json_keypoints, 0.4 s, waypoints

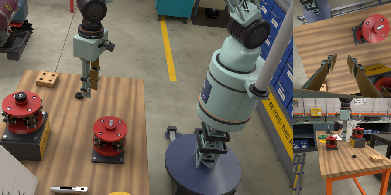R 700 273 148, -1 2 -100, 36 93 1, 48. Camera 615 1255 924, -11 -77 -63, -99 4 13
{"arm": {"points": [700.5, 270.6, 268.3, 687.2, 240.9, 147.9, 711.9, 304.3, 148.8]}}

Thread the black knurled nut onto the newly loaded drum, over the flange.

{"arm": {"points": [755.5, 162.7, 184.4, 744.0, 131.0, 64.4, 767.5, 194.9, 64.5]}}
